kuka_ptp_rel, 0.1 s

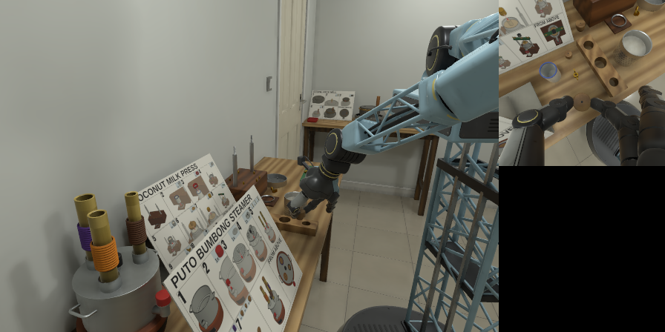R joints -78 83 -49 141 136 31 61, 459 29 147, 31 -39 -87, -79 -62 -1, 27, tips 0 -26 175, 30 106 172, 0 24 177, -30 102 172. Torso joints 767. Base. Camera 580 897 605, 4 -94 -34, -100 -4 -1

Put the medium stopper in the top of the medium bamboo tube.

PTP_REL {A1 -1.25, A2 -2.32, A3 -0.72, A4 -0.46, A5 -1.95, A6 -1.76, A7 -0.41}
GRIP(12.3)
SET_index({index_x 0.0, index_y -1.1, index_z 1.0})
SET_ring({ring_x 0.0, ring_y -1.7, ring_z 0.8})
